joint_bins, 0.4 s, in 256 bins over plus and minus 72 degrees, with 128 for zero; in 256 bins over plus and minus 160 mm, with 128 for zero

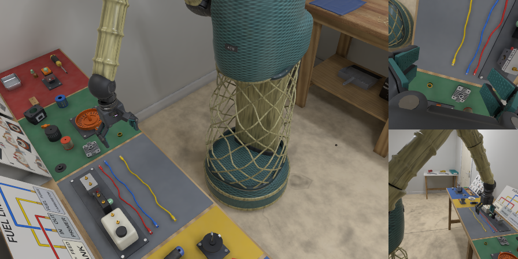R joints 139 -2 6 101 -1 -38 -67, 762 -147 157, 1 3 -100, 96 -29 0, 112. Torso joints 705. Camera 1274 617 1039, -55 -44 -71, -56 82 -8

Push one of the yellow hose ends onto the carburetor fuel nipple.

128 128 126 127 127 125 128 255 128
